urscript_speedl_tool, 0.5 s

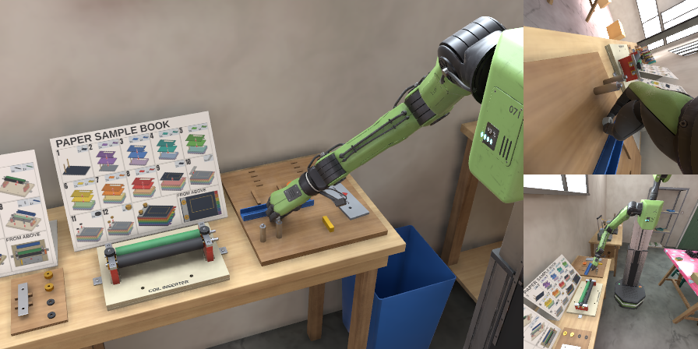R 31 1021 1225, -27 86 44, -86 -1 -50, 1, tips 15 36 123, 15 60 126, 6 44 71, -10 40 62. Base. Camera 1052, -1 58 81, 100 1 0

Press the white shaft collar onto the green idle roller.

speedl(in_tool([-0.075, -0.004, -0.073, 0.09, 0.08, 0.10]), a=5)
rq_move(255)
set_thumb([-0.007, -0.038, 0.029])
set_index([-0.009, 0.032, 0.030])
set_middle([0.000, 0.001, -0.009])
set_ring([0.000, 0.002, -0.009])
set_base([0.000, 0.000, 0.000])
